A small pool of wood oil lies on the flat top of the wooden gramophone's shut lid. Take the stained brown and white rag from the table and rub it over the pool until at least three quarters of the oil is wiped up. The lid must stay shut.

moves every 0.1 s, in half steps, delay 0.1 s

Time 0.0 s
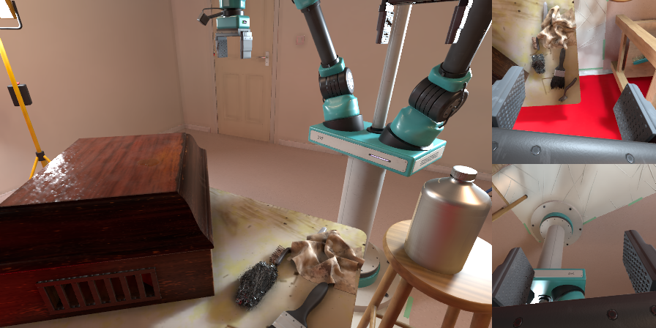C525 R488517472499600500427500568094 L571506374500600501573501432094

hold
L497506499500506500500
L495514498500514500500
L494526497500522500500
L491534496500530500496
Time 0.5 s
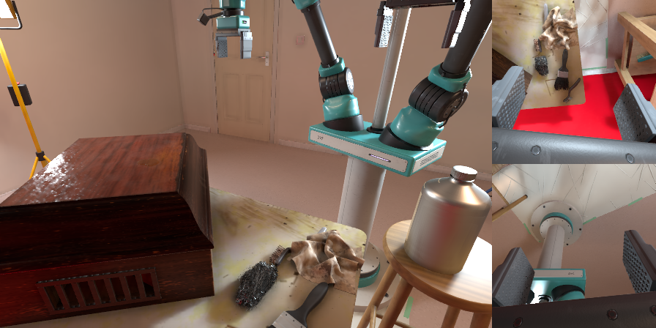C525 R488517472499600500427500568094 L570508374500600501569501428094

L487540496500534500500
L487540496500536500500
L487540496500538500500
L487542496500538500496
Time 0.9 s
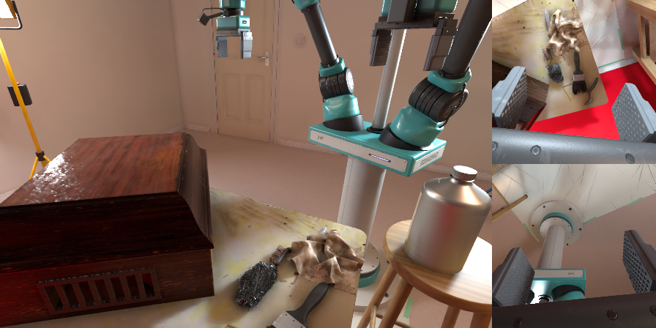C525 R488517472499600500427500568094 L567517373500600501546501411090

L487542496500536500500
L488540495500536500500
L488540495500536500500
L487540496500536500497
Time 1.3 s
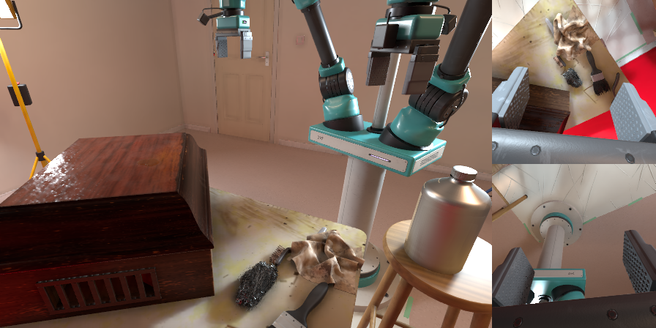C525 R488517472499600500427500568094 L565525372500600501523501403086

L487540496500538500500
L487540496498536501500
L487542496498536501500
L487540496500536500497
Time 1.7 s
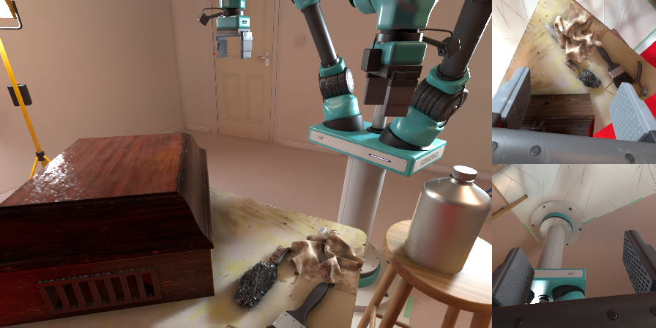C525 R488517472499600500427500568094 L561535371500600500491500400083

L487542493500538500500
L488542495500538500500
L488540495500536500500
L487542496500536500496
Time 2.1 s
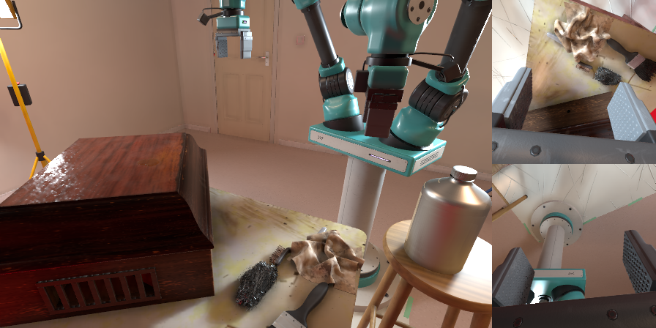C525 R488517472499600500427500568094 L559544370500600501463501407080

L487540496500536500500
L485542497500536500500
L484546495500536500500
L486548494500538500497
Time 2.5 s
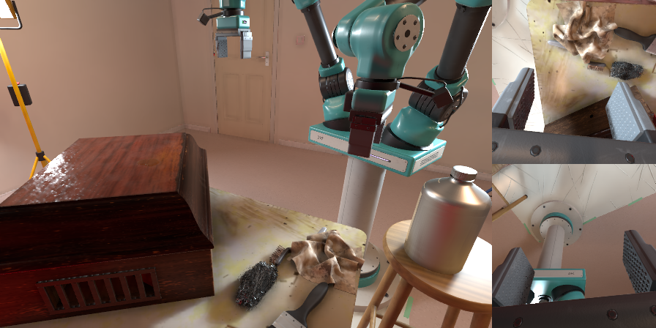C525 R488517472499600500427500568094 L556553369501600501439501421076

L486548494498538501500
L488546495498536501500
L487546496500536500500
L487546496500536500497
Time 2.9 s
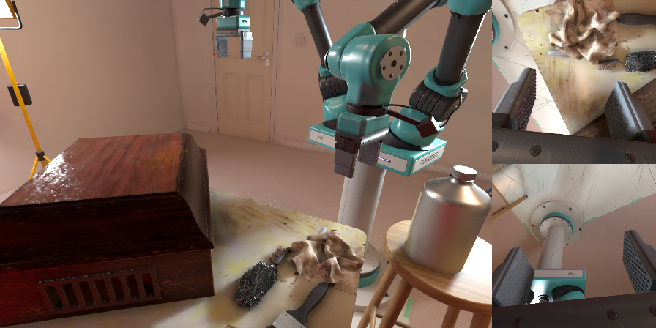C525 R488517472499600500427500568094 L553564368500600500419500441073

L487546496500536500500
L489544497500538500500
L489544497500536500500
L489544497500536500496
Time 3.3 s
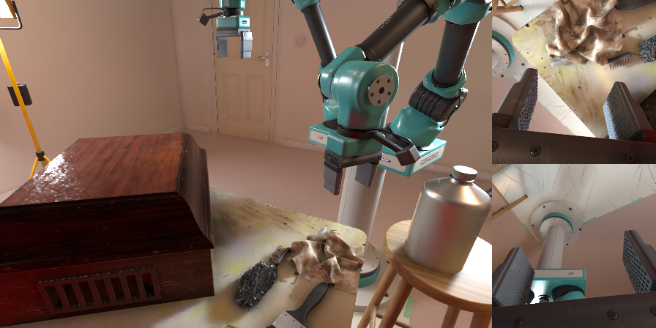C525 R488517472499600500427500568094 L550574367501600500406501467070

L489544497500536500500
L491544496500538500500
L491542496500536500500
L492542497500536500500
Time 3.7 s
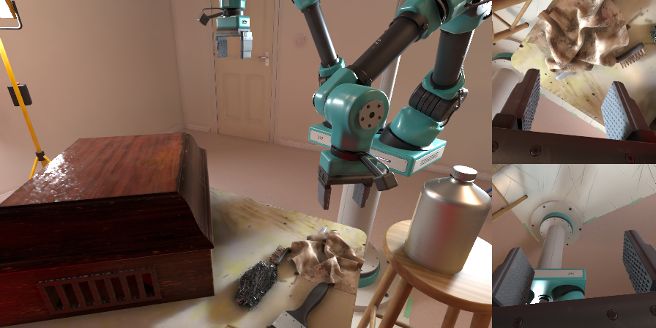C525 R488517472499600500427500568094 L548582366501600500400501491066

L490552498499536503500
L487570496499538503497
L488584495500536500500
L488592495500534500500
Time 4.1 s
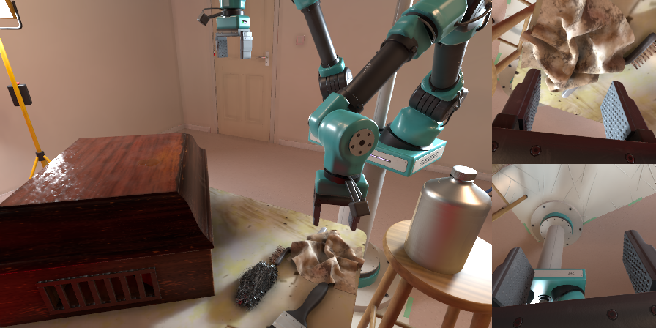C525 R488517472499600500427500568094 L545597365500600500403500523063

L490580498500528500500
L495558498500522500500
L497536499498514501500
hold
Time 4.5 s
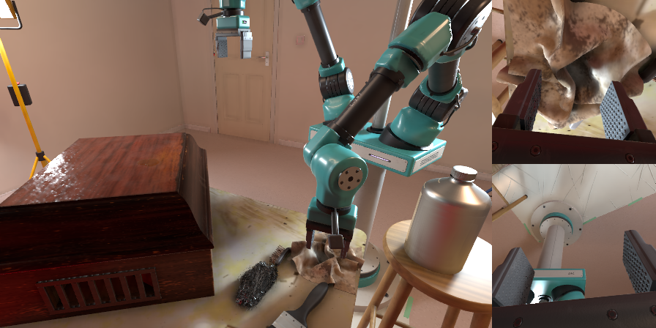C525 R488517472499600500427500568094 L543612364500600500409500541063

L500502500500500500500
hold
hold
L500502500
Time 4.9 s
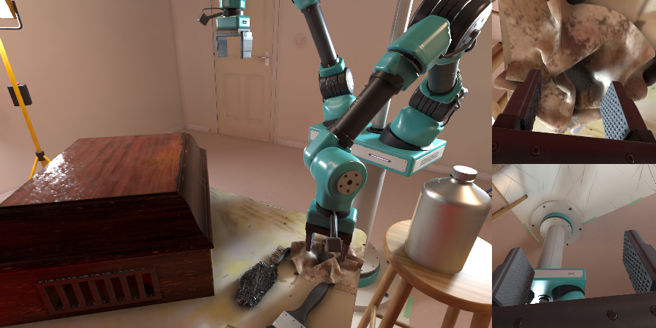C525 R488517472499600500427500568094 L543613364500600500409500542063

L500506500
L500510500
L500512500
L500512500
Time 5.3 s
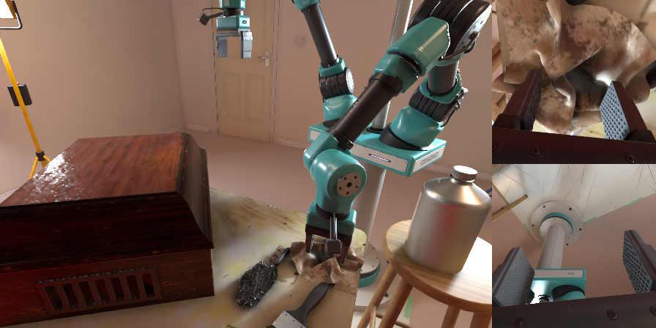C525 R488517472499600500427500568094 L543615364500600500409500542063

L500512500
L500512500
L500512500
L500512500
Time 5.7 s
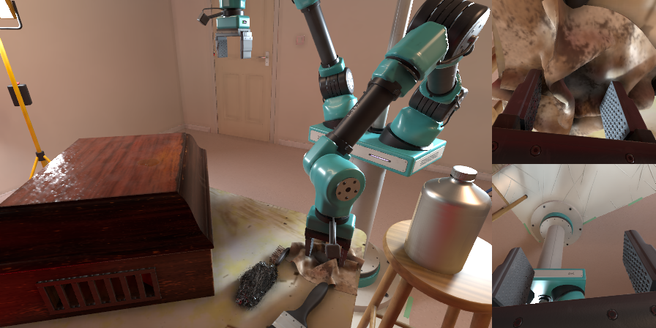C525 R488517472499600500427500568094 L543617364500600500409500542063

L500512500
L500510500
L500510500
L500512500
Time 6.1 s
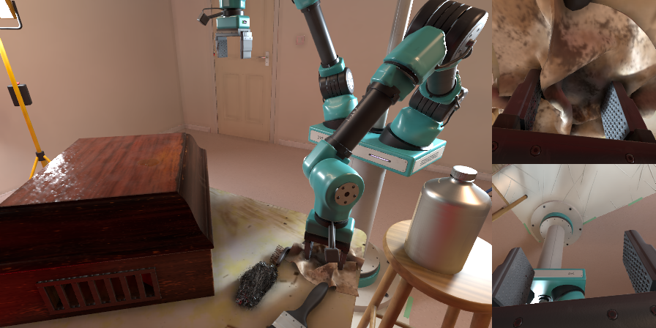C525 R488517472499600500427500568094 L543620364500600500409500542063

L500512500
L500500500
hold
hold
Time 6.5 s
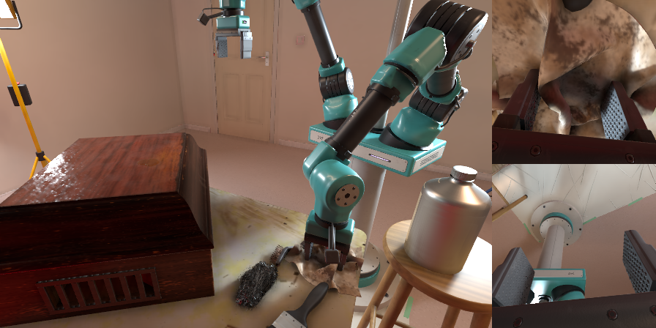C525 R488517472499600500427500568094 L543620364500600500409500542063

hold
hold
hold
L500500500
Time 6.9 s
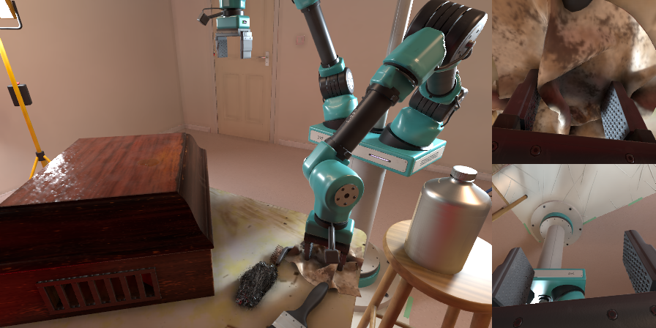C525 R488517472499600500427500568094 L543620364500600500409500542063

L500498500500500500490
L500498500500500500490
L500498500500500500490
L500500500500500500490
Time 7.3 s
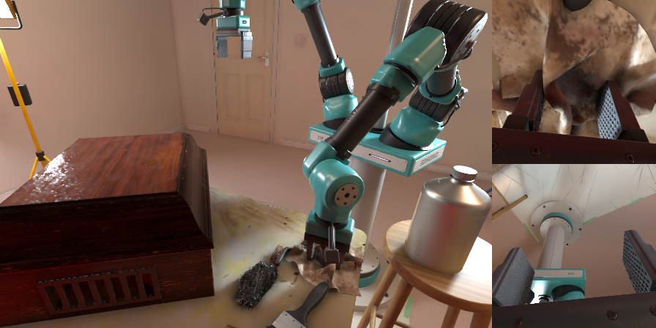C525 R488517472499600500427500568094 L543620364500600500409500542053

L500500500500500500490
L500500500500500500490
L500500500500500500490
L500500500500500500490
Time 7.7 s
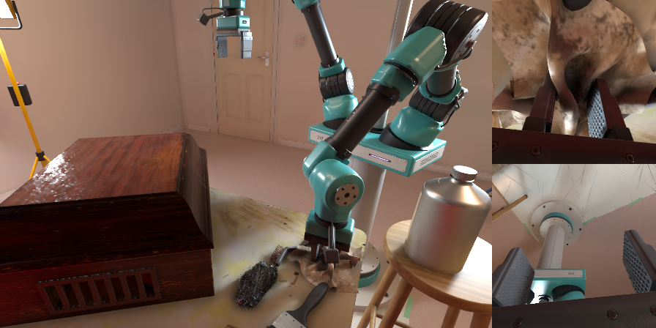C525 R488517472499600500427500568094 L543620364500600500409500542031

L500500500500500500490
L500500500500500500490
L500500500500500500490
L500500500500500500493
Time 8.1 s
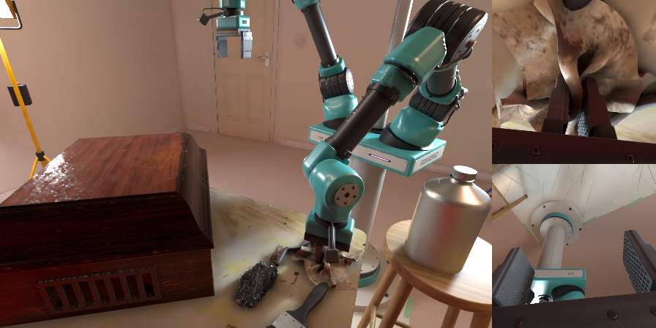C525 R488517472499600500427500568094 L543620364500600500409500542013

L500500500500500500494
hold
hold
hold
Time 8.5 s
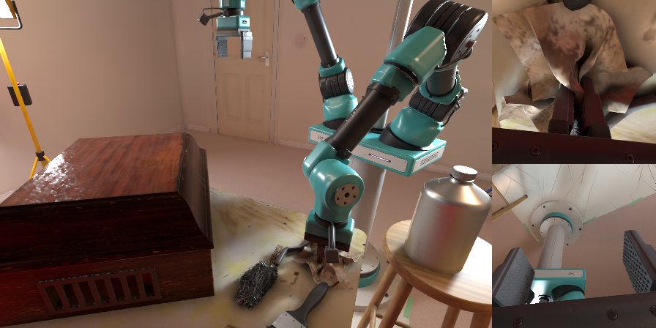C525 R488517472499600500427500568094 L543620364500600500409500542006

hold
hold
hold
hold
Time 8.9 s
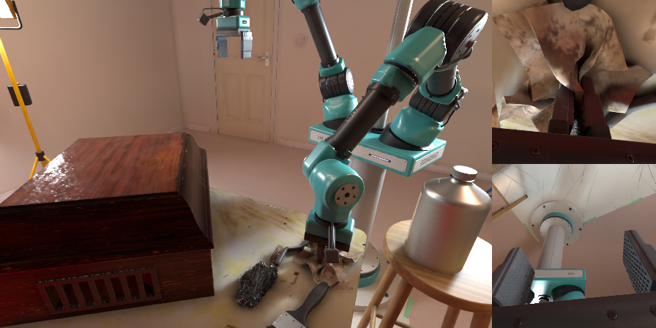C525 R488517472499600500427500568094 L543620364500600500409500542006

hold
hold
hold
hold
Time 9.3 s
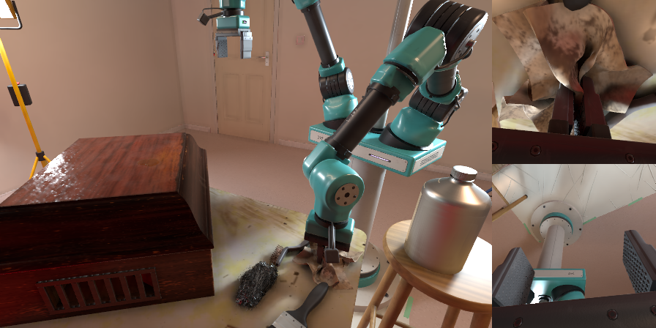C525 R488517472499600500427500568094 L543620364500600500409500542006

hold
hold
hold
hold
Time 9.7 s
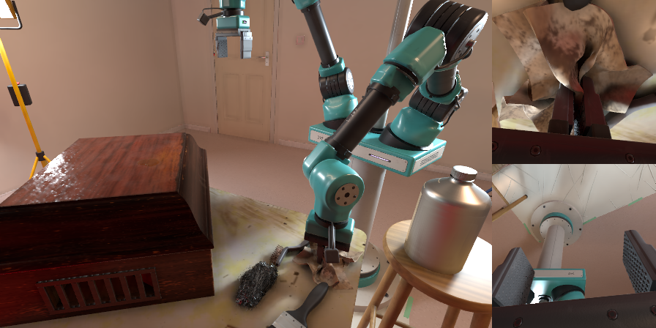C525 R488517472499600500427500568094 L543620364500600500409500542006

hold
hold
hold
hold
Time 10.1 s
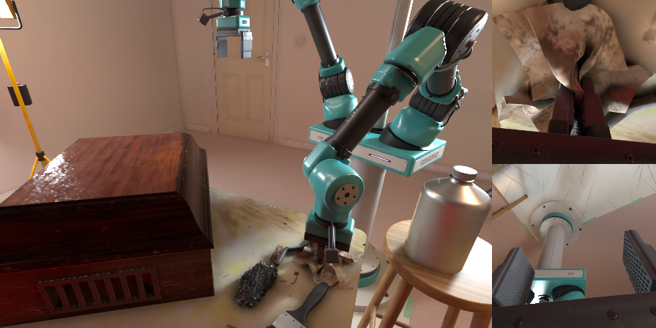C525 R488517472499600500427500568094 L543620364500600500409500542006

hold
hold
hold
hold
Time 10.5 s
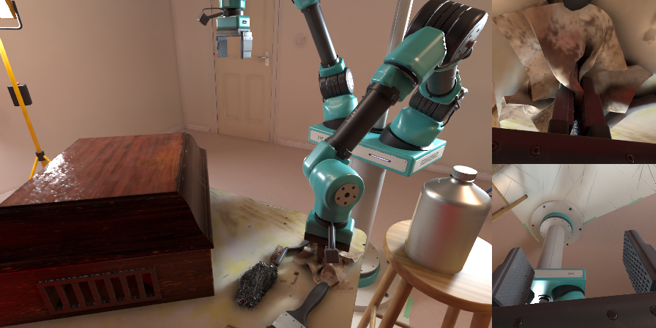C525 R488517472499600500427500568094 L543620364500600500409500542006

hold
hold
hold
hold
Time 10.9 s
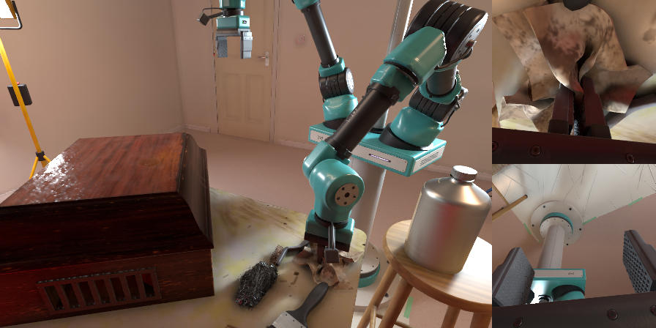C525 R488517472499600500427500568094 L543620364500600500409500542006

hold
hold
hold
hold
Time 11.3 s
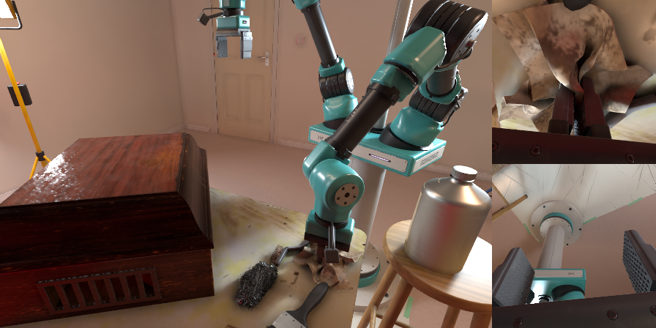C525 R488517472499600500427500568094 L543620364500600500409500542006

hold
hold
hold
hold
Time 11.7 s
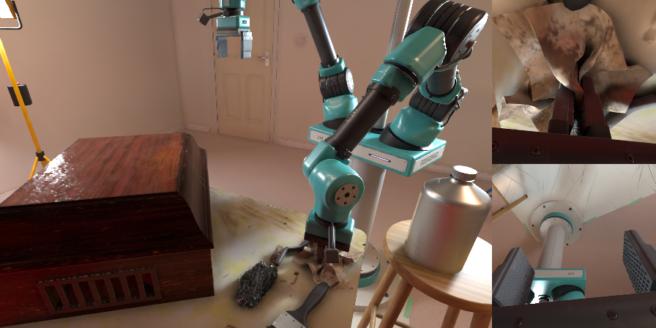C525 R488517472499600500427500568094 L543620364500600500409500542006

hold
hold
L500498500
L500484500
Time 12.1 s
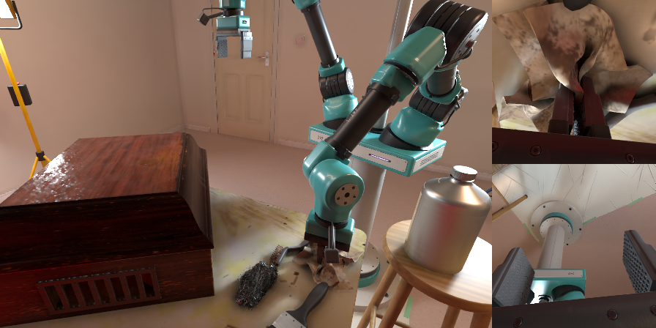C525 R488517472499600500427500568094 L543620364500600500409500542006

L500464500
L500440500
L500424500
L499416498
